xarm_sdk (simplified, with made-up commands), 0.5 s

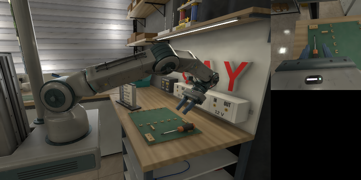R 585 33 1009, -70 -2 -71, -4 100 1, 44. Base. Camera 193 -513 1285, 25 93 -25, 96 -27 -2
arm.set_servo_cartesian([585.1, 33.0, 1008.8, 179.4, -44.6, -177.2])
arm.set_gripper_position(343)
base.move(0.0, 0.0, 0.0)

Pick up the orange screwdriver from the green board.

arm.set_servo_cartesian([588.7, 25.6, 946.8, 179.8, -44.3, -177.5])
